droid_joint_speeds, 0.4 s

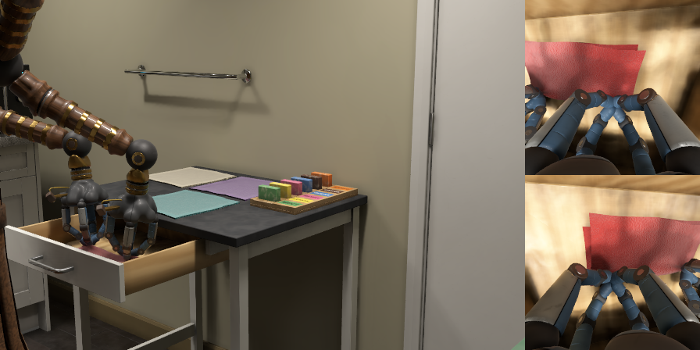R joints -87 54 142 102 -29 -71 -96, 354 -84 738, -5 21 -98, 71 69 11, 2, tips 0 -13 173, 8 -2 171, 0 8 171, -12 3 173. L joints 78 36 -139 102 33 -66 12, 355 85 737, -5 -21 -98, -71 69 -11, 0, tips 0 13 173, 10 3 171, 0 -6 169, -12 -3 174. Torso joints 563. Base. Camera -778 -1557 1327, 74 64 -20, 66 -75 0

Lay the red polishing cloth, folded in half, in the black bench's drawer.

[0.02, -0.05, -0.03, -0.09, 0.07, 0.08, 0.00, 1.00, 0.000, 0.000, 0.000, 0.000, 0.000, 0.000, 0.000, 0.000, 0.000, 0.000, 0.000, 0.000, -0.03, -0.03, 0.03, -0.08, -0.05, 0.09, -0.03, 1.00, 0.000, 0.000, 0.000, 0.000, 0.000, 0.000, 0.000, 0.000, 0.000, 0.000, 0.000, 0.000, 0.000, 0.000, 0.000, 0.000]
